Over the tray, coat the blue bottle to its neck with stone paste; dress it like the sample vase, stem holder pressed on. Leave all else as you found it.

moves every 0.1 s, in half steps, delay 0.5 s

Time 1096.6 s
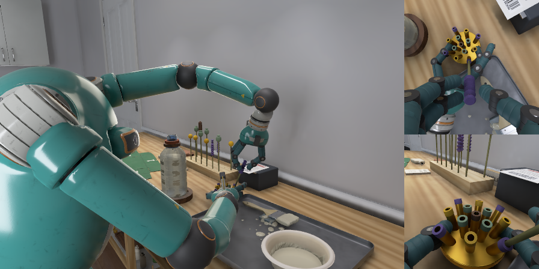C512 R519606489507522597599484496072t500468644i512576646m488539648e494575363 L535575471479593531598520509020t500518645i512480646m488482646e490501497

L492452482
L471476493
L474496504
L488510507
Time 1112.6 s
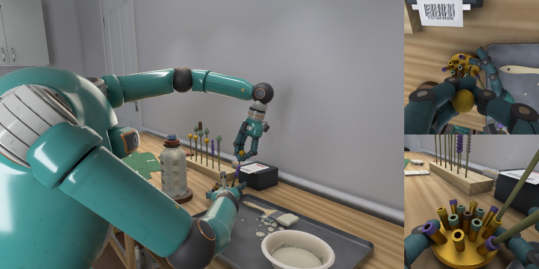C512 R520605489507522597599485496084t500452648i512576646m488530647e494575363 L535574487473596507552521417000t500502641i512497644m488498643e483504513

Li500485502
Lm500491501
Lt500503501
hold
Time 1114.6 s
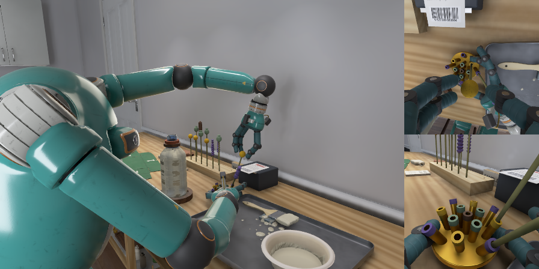C512 R519605489507522597599485496084t500452648i512576646m488530647e493575363 L536568487473596507552521417033t500526646i512476647m488475646e484502512

Lt500494500i500505500m500505500
Lt500494500i500505500m500505500
Lt500494500i500505500m500505500
Lt500500499i500501500m500502500
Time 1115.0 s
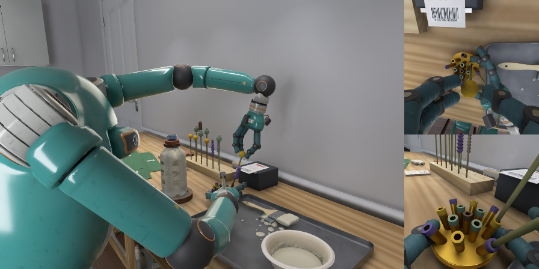C512 R519605489507522597599485496084t500452648i512576646m488530647e493575363 L536568487473596507552521417024t500521646i512480647m488479646e484502512

Lt500489495i500508497m500507497
Lt500479489i500516493m500515493
Lt500472484i500521490m500521490
Lt500474485i500521490
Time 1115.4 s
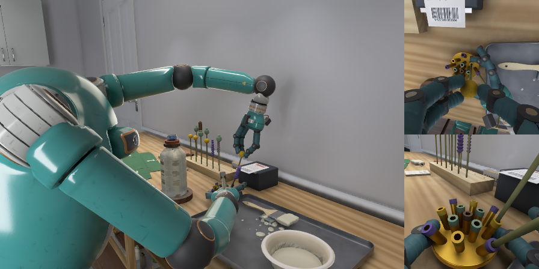C512 R519605489507522597599485496084t500452648i512576646m488530647e493575363 L536568487473596507552521417014t500515646i512484647m488484647e484502512

Lt500478487m500520491
Lt500480489i500522489m500522490
Li500520490m500520491
hold
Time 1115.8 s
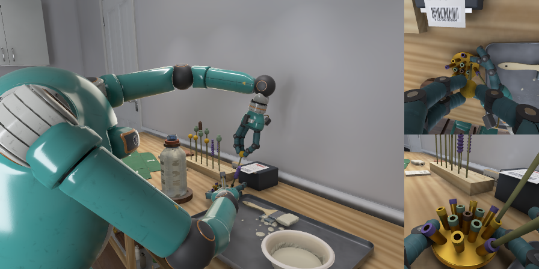C512 R519605489507522597599485496084t500452648i512576646m488530647e493575363 L536568487473596507552521417008t500511644i512487646m488486645e484502512

hold
L500514500
L501518496
L501522494
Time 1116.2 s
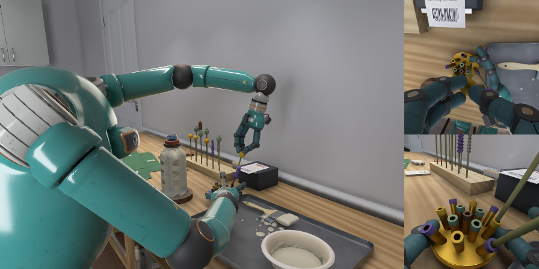C512 R519605489507522597599485496084t500452648i512576646m488530647e493575364 L537567487473596507552521417002t500505641i512487646m488486646e484501512

L501524494
L499524498
L493526503
hold
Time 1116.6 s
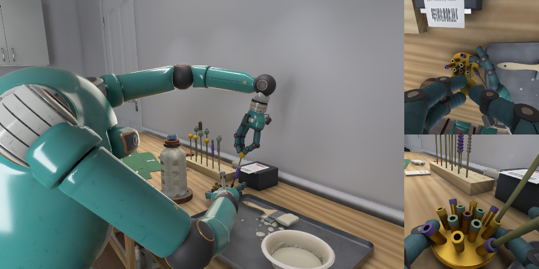C512 R519605489507522597599485496084t500452648i512576646m488530647e493575364 L537567487473596507552521417002t500505641i512487646m488486646e484501511

hold
hold
hold
hold
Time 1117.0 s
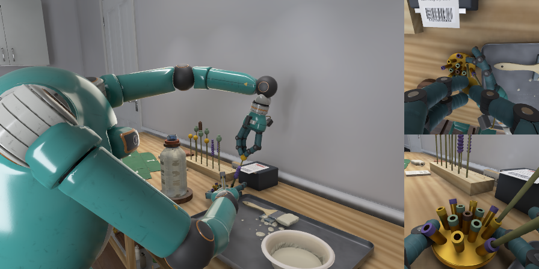C512 R519605489507522597599485496084t500452648i512576646m488530647e493575364 L538569485473596507552521417000t500506642i512488645m488489645e485502510

hold
L501502502500500500500
hold
Lt500485492i500513495m500512495
